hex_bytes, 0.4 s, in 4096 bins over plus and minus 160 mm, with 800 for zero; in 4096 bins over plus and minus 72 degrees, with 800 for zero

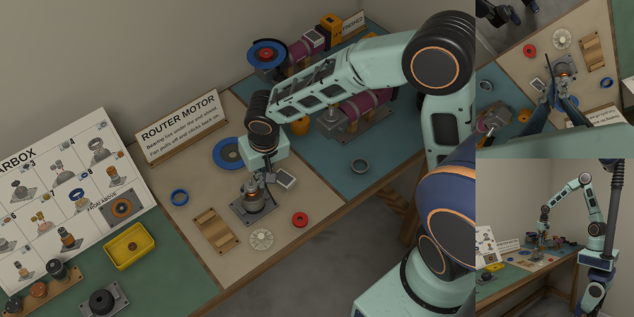R -34 978 670, -5 99 14, -92 0 -39, 2. Base. Camera 1118, -8 80 60, 100 10 0

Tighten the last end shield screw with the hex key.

7E08047F78028797FFFFF800800800
